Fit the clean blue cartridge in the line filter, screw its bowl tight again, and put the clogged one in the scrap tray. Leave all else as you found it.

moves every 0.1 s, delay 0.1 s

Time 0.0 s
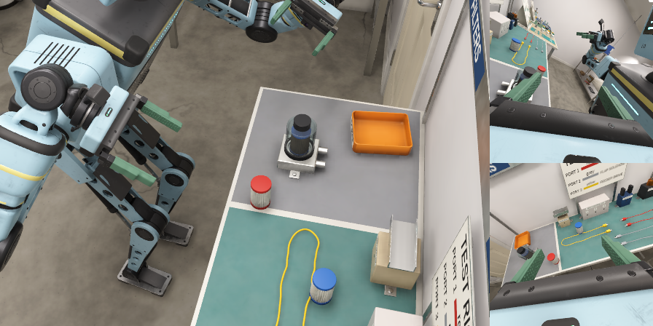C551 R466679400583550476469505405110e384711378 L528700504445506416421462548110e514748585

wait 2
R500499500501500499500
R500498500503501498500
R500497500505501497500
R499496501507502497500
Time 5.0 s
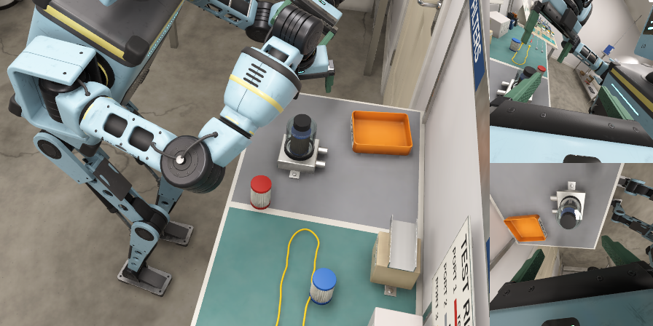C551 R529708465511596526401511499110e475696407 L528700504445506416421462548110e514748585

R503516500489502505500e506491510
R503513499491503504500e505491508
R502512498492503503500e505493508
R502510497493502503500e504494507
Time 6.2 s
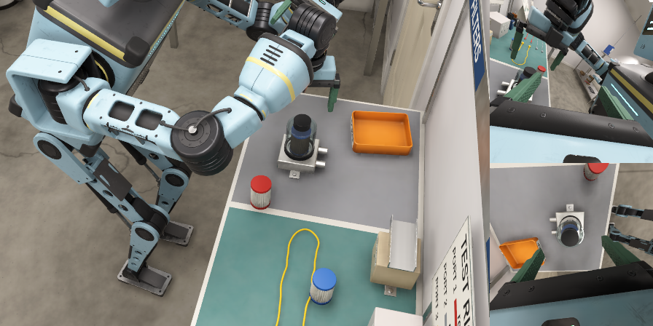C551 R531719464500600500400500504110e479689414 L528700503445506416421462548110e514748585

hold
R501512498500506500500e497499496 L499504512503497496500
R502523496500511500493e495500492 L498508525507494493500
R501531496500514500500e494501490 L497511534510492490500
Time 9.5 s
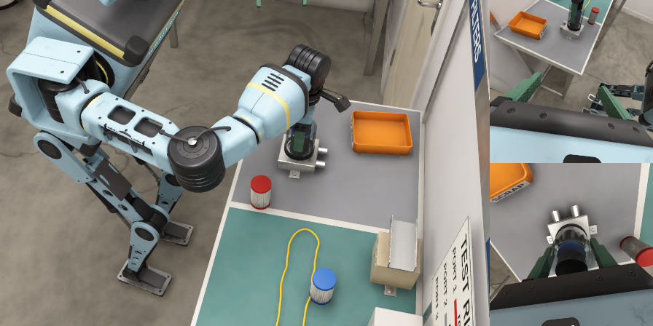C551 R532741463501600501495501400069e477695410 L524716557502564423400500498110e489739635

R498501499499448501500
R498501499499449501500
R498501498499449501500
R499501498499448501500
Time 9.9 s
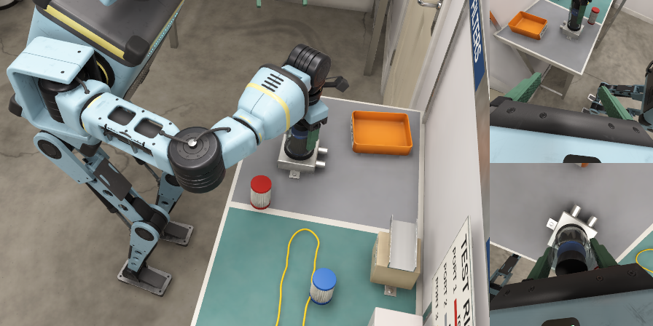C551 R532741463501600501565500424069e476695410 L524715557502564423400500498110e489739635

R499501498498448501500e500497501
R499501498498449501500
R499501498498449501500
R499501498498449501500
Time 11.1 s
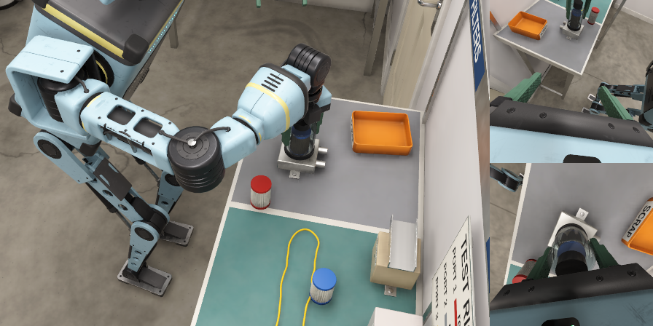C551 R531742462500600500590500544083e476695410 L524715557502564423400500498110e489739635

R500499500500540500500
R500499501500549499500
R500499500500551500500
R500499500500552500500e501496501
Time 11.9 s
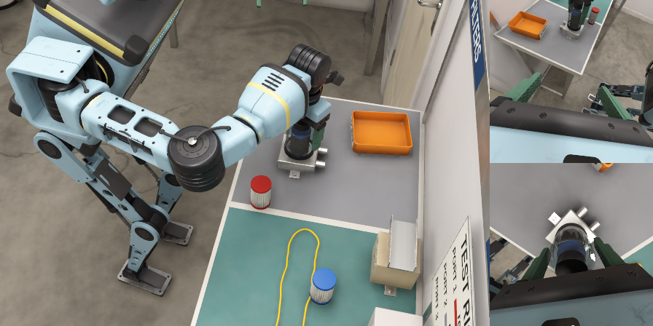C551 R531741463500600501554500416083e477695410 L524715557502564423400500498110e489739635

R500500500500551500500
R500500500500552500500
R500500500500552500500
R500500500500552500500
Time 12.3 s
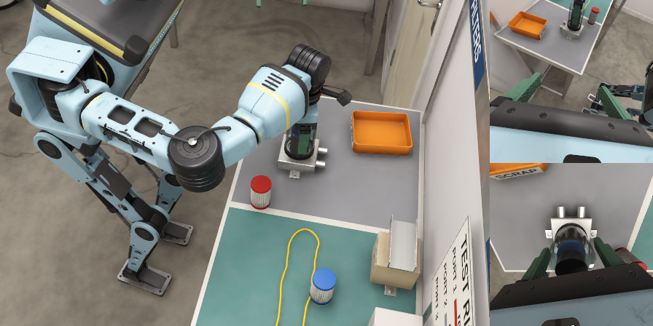C551 R531741463500600501490501401083e477695410 L524715557502564423400500498110e489739635

R500500500499551500500
R500500500499551500500
R500500500500552499500
R500500500500552499500
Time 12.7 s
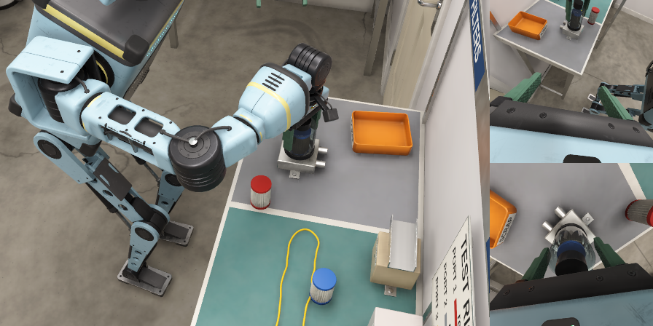C551 R531741463500600500423500436083e477695410 L524715557502564423400500498110e489739635

R500500500500548500475e500497500
R500500500500529500500
R500500500500504500500
R500500500500477500500
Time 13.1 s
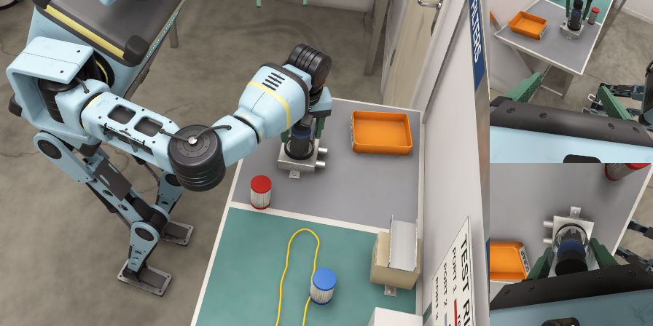C551 R531741463500600500401500485070e477694410 L524715557502564423400500498110e489739635

R500500500500457500500
R500500500500449500500
R500500500500448501500
R500500500500447501500
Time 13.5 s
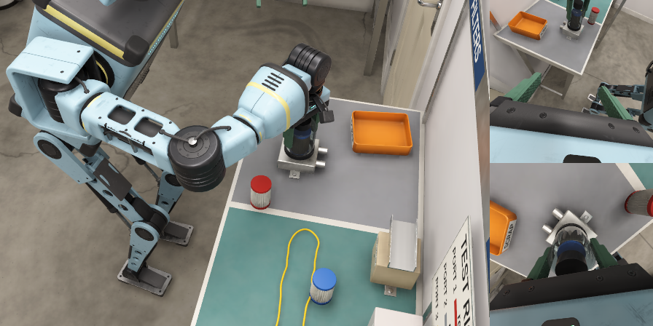C551 R531741463500600500428500430070e477695410 L524715557502564423400500498110e489739635

R500500500500447501500
R500500500500448501500
R500500500500447501500
R500500500499446501500e500496500
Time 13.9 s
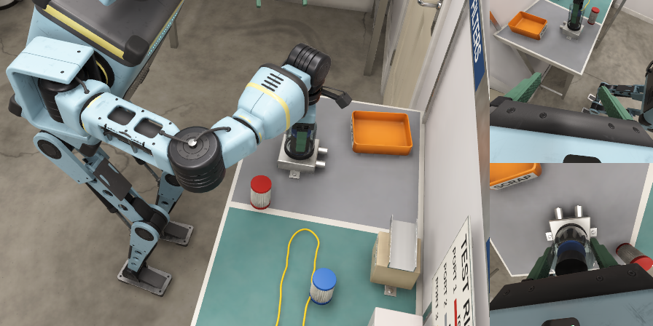C551 R531741463501600501499501400070e477695410 L524715557502564423400500498110e489739635

R500500500499447501500
R500500500499448501500
R500500500499447501500
R500500500499446501500
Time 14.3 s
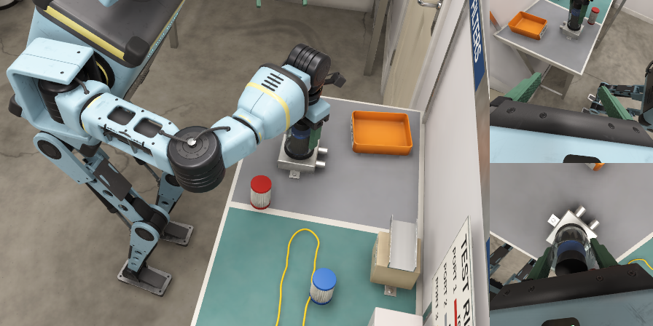C551 R531741463501600501571500429070e476695410 L524715557502564423400500498110e490739635

R500500500499447501500
R500500500498447501500
R500500500498447501500
R500500500499447501500
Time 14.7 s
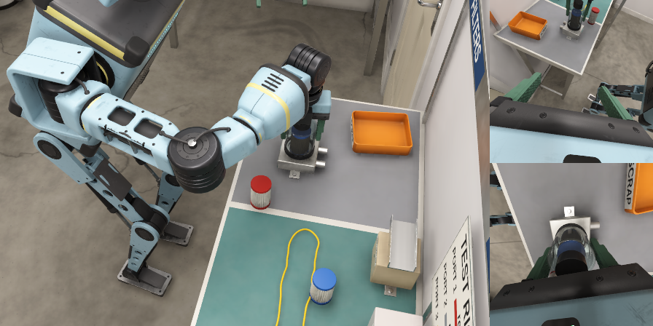C551 R531741463500600501599500511070e477695410 L524715557502564423400500498110e490739635

R500500500499447501500e500496501
R500500500499447501500
R500500500499447501500
R500500500499447500500
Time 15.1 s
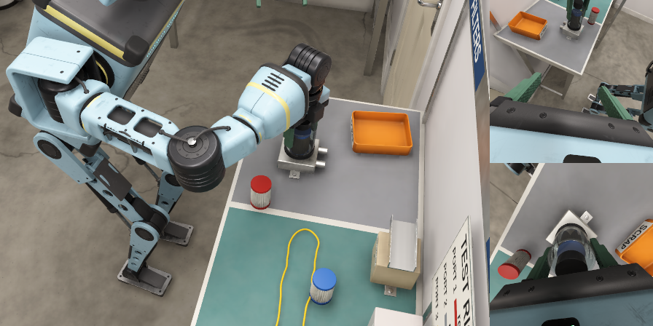C551 R531741463500600501561499579070e477695410 L524715557502564423400500498110e489739635

R500500500499447500500
R500500500499447500500
R500500500499447500500
R500500500499447500500
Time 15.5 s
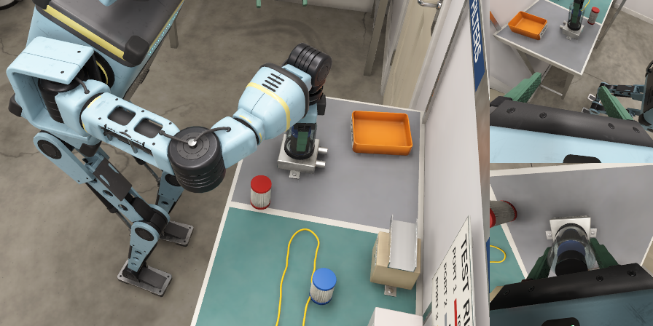C551 R531741463500600501487499599070e477695410 L524715557502564423400500498110e489739635

R500500500499450500500
R500500500499469500500
hold
hold
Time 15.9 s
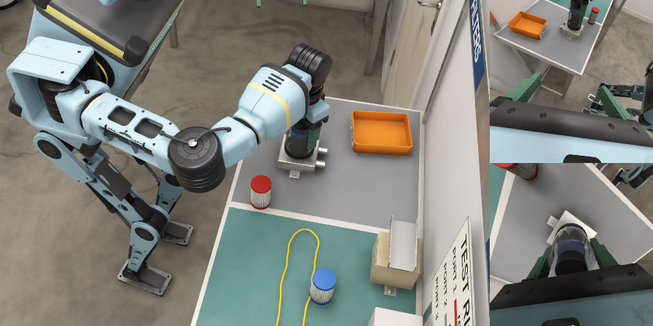C551 R531741463500600501443499582070e477695410 L524715557502564423400500498110e489739635

hold
R500500500499498500514
R500500500499500500500
R500500500499520500500
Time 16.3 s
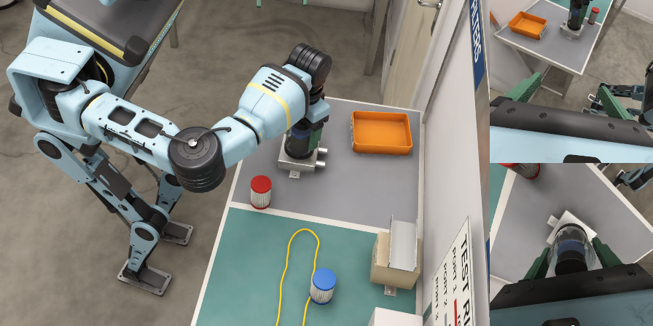C551 R531741463500600501442499582084e477695410 L524715557502564423400500498110e489739635

R500500500499541499500e500496500
R500500500500550499500
R500500499500551500500
R500500499500552500500
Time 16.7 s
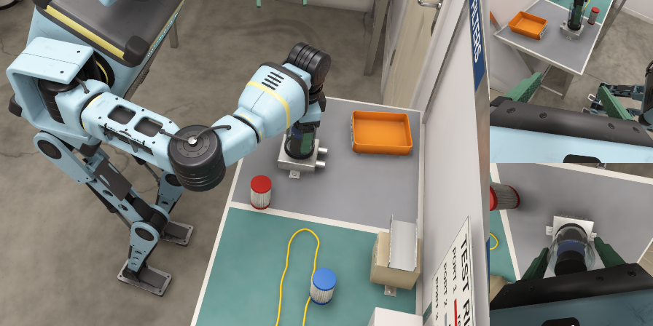C551 R531741463500600500497500600084e477694410 L524715557502564423400500498110e490739635

R500500500500552500500
R500500500500552499500
R500501500500551499500
R500501500500551500500
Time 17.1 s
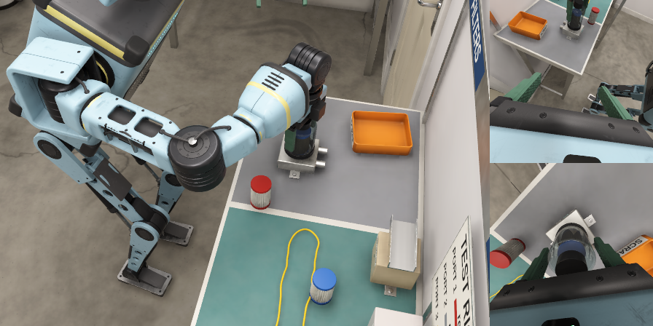C551 R531741463500600500568500574084e477695410 L524715557502564423400500498110e490739635

R500500500500552500500
R500500500500552499500
R500500500500551499500
R500500500500552500500
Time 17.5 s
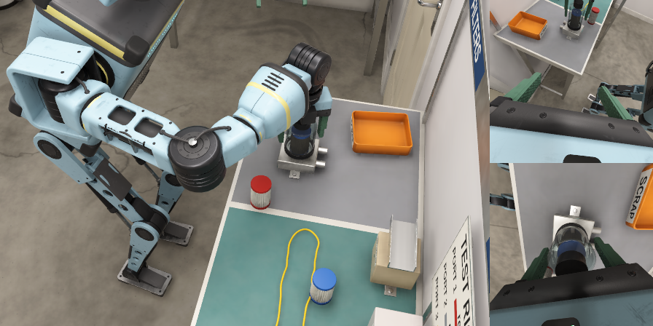C551 R531741463500600500600500505084e477695410 L524715557502564423400500498110e490739635

R500500500500552500500e500496500
R500500501500551500500
R500500500500552499500
R500500500500552499500
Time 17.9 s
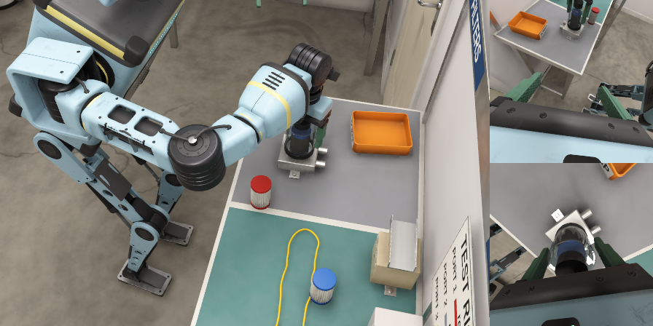C551 R531741463500600500575501434084e477694410 L524715557502564423400500498110e490739635

R500500500500551500500
R500500500500552500500
R500500500500552500500
R500500500500552499500
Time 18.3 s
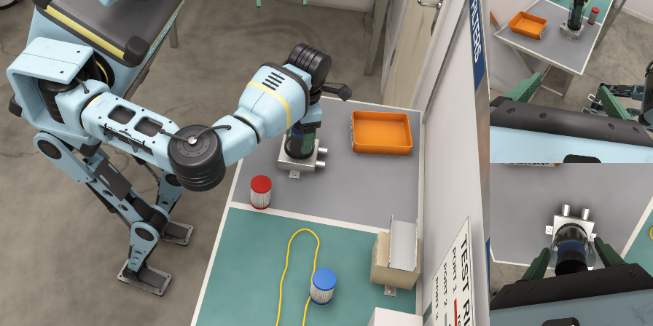C551 R531741463500600500507500400084e477694410 L524715557502564423400500498110e490739635

R500500500499552499500
R500500500500552500500
R500500500500552500500
R500500500500552500500
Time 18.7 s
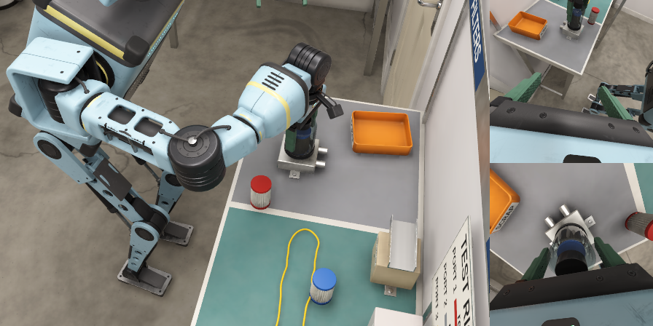C551 R531741463500600500428500431084e477694410 L524715557502564423400500498110e490739635

R500500500500551500500
R500500500500551500500
R500500500500552499500
R500500500500552499500
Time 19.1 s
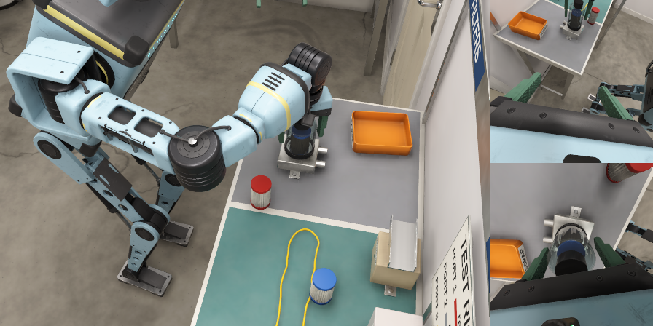C551 R531741463500600500400500492084e477694410 L524715557502564423400500498110e490739635

R500500500500548500474
R500500500500528500500
R500500500500504500500
R500500500500478501500
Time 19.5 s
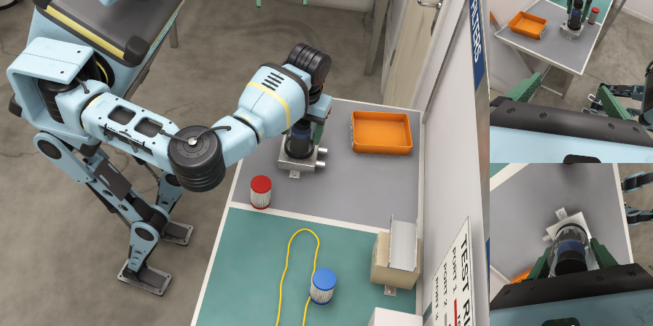C551 R531741463500600500410500544070e477695410 L524715557502564423400500498110e490739635

R500499500500459501500e500496501
R500499500500451501500
R500498500500449501500
R500498500500449501500
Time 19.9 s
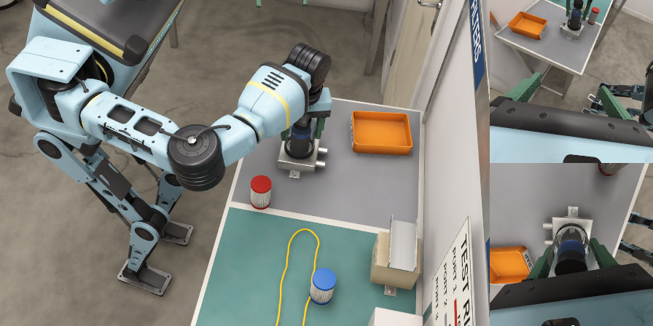C551 R531741463500600501403501475070e477694410 L524715557502564423400500498110e489739635

R500498500499449501500
R500497500499449501500
R500497500499449501500
R500497500499449501500
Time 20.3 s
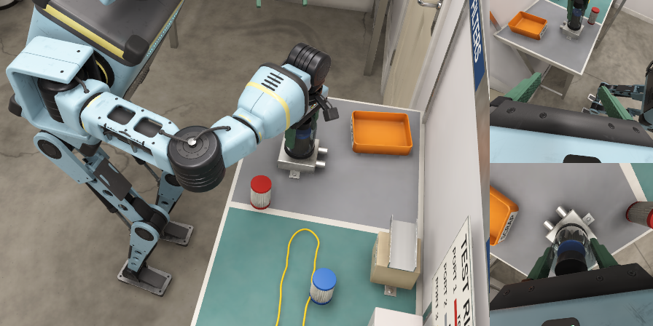C551 R531741463501600501447501415070e476695410 L524715557502564423400500498110e489739635

R500497500499449501500
R500497500499449501500
R500497500499450501500
R500497500499449501500
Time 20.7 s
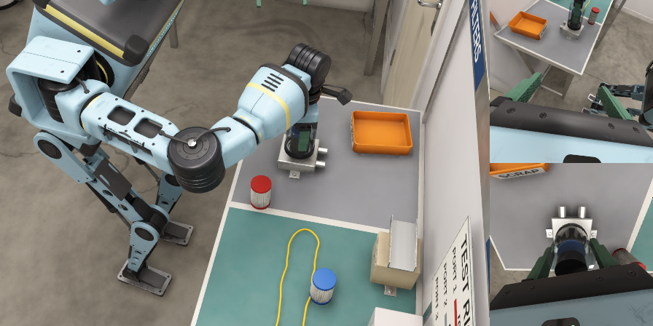C551 R531741463500600501511501401070e476695410 L524715557502564423400500498110e489739635

R500497500498449501500e501494502
R500497500498449501500
R500497500498449500500
R500497500499449500500
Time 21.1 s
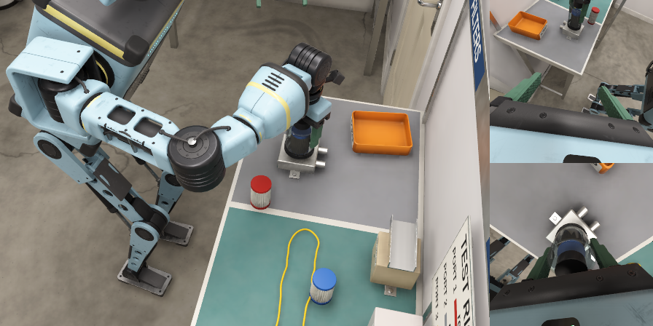C551 R531740463500600501582501443070e477694410 L524715557502564423400500498110e489739635

R500497500499449500500
R500497500499449500500
R500497500499453500500
R500499500499471500500
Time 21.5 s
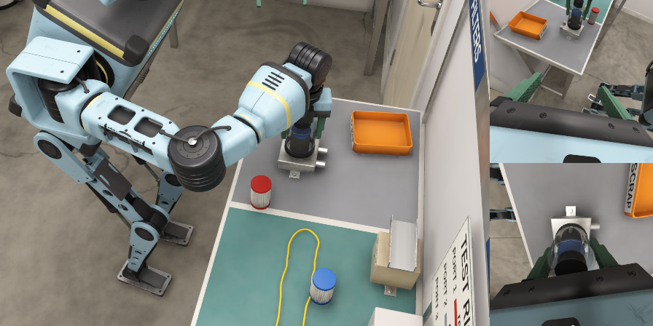C551 R531739463500600500599500514070e477694410 L524715557502564423400500498110e489739635

R500501500500489500500
hold
R499500500
R499498500
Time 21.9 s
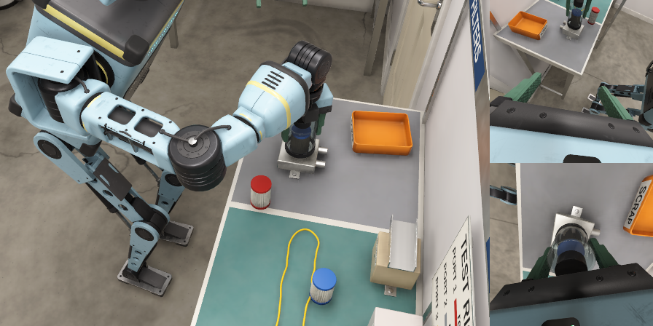C551 R531740463500600500597500524070e477694410 L524715557502564423400500498110e489739635

R499487500500499500500
R500475500
R500467500500504500500e500477503
R499466500500511501500e499470504
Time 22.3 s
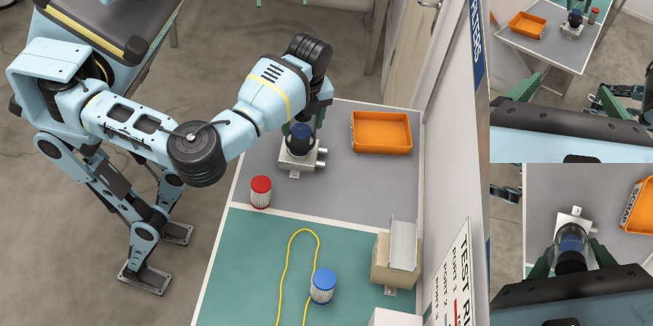C551 R531733463500600501597500524070e477692410 L524715557502564423400500498110e489739635

R499473500500516500500e498474503
R500482500500515500500
R500492500500509500500
hold
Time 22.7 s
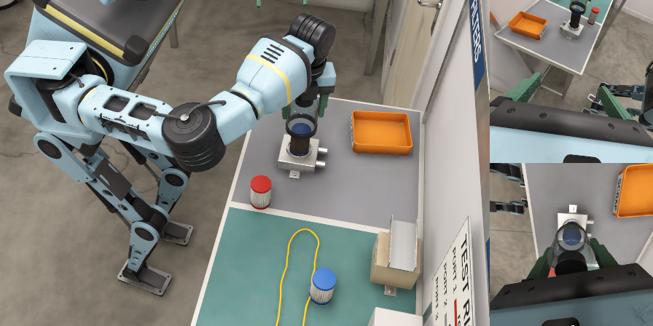C551 R531722463500600500600500503070e476681412 L524715557502564423400500498110e489739635

hold
L500500500
R500499501500501500500
R501498511500507500500
R501496522500512500500
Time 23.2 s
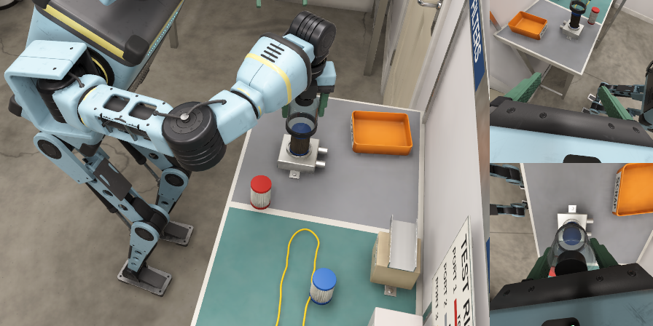C551 R531722464500600501600500498070e477681413 L524715557502564424400500498110e489739635

R502496530499516500500
R502497532499518499500
R502500533500519499500
R502503533500519499500
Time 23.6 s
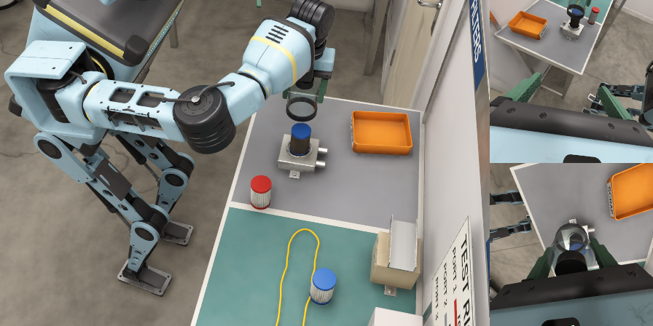C551 R532721476500600500597500476070e481679420 L524716557502564423400500498110e489739635

R502508533500519500500
R502512531500519500500
R501518528500519499500
R501522524500519499500
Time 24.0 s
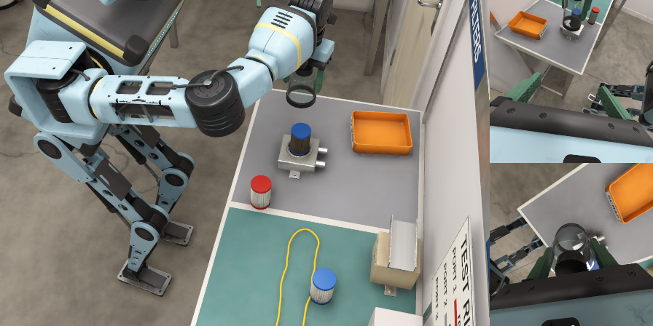C551 R533726492500600500584500446070e486681433 L524716557502564423400500498110e489739635

R501527518500519500500
R502530513500519500500
R501532508500519499500
R500532505500518499500
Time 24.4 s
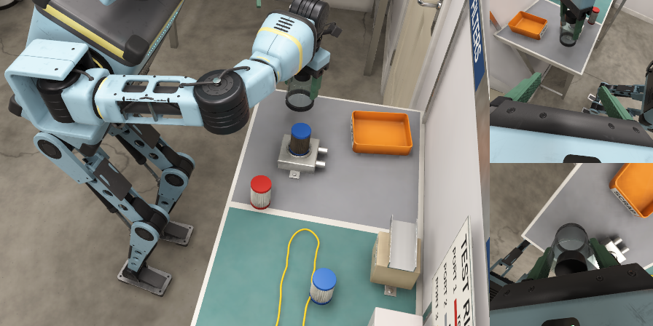C551 R534739498500600499566500424070e488686437 L524716557502564423400500498110e489739635

R500527502500515499500
R500521501501512500500
R501514499501509500500
R500510499500506500500
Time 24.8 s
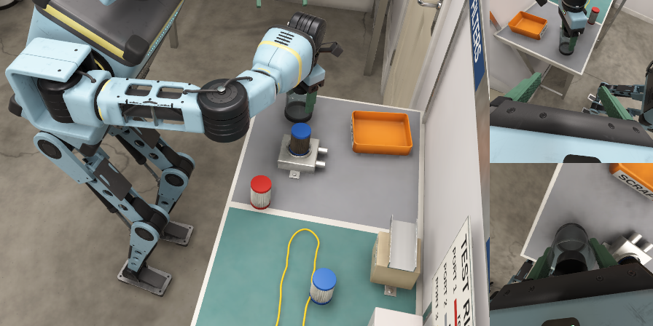C551 R534749499500600500550500413070e488692437 L524716557502564423400500498110e489739635

R500505500
hold
hold
R500502500499500500517
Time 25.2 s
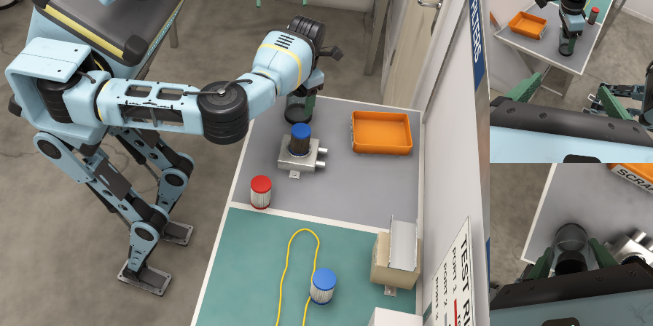C551 R534749498500600500548500412070e488692437 L524715557502564423400500498110e489739635

R500501499
hold
hold
R500499500
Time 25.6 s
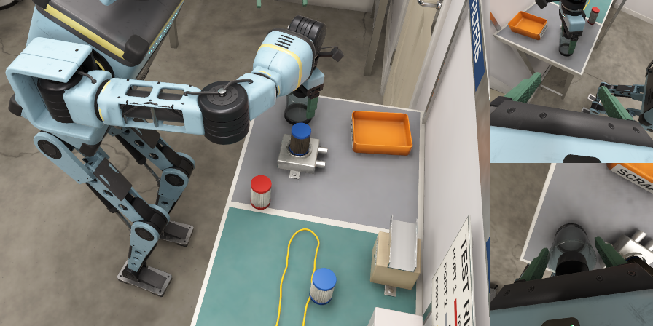C551 R534749498500600500548500412087e488692437 L524715557502564423400500498110e489739635

hold
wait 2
R500489500500502499500
R500477500501505497500
R501466499501507493500
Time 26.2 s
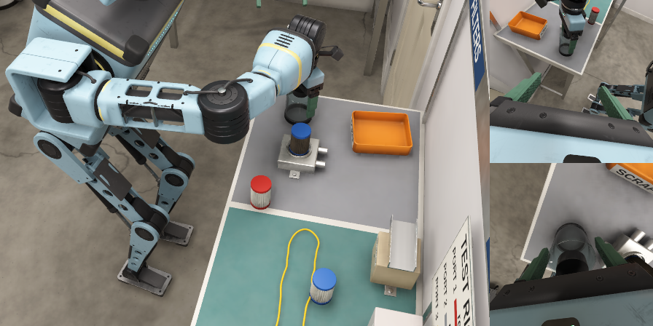C551 R534746498501600500546499411087e488689436 L524716557502564423400500498110e489739635

R500462496501508488497
R496464488502508485500
R491471479503508484500e483479464
R487480470503508484500
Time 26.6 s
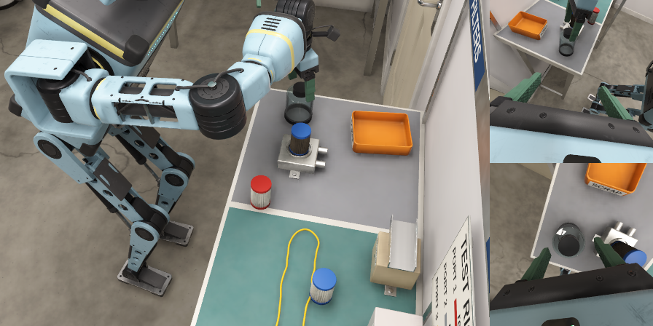C551 R533731495520598501534494406084e483679426 L524716557502564423400500498110e489739635

R485488466503507484500
R485495464504507484500
R486501464505507484497
R488507464505507484500
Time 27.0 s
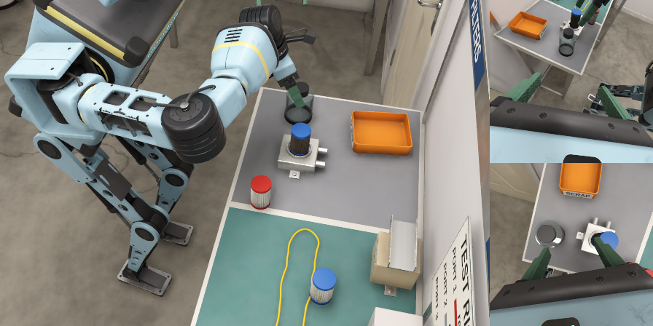C551 R527726482541591502523492403084e475678411 L524715557502564423400500498110e490739635

R492512464505507484500
R499518468506506485500
R507523473506506485495
R517525484505505488500e488524486
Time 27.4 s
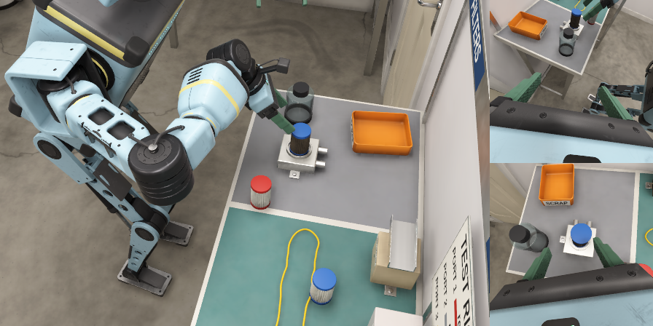C551 R524732465564577504510497401076e459689391 L524715557502564423400500498110e490739635

R524525495504503492495
R526523500
R522521501500500498495
R515514501
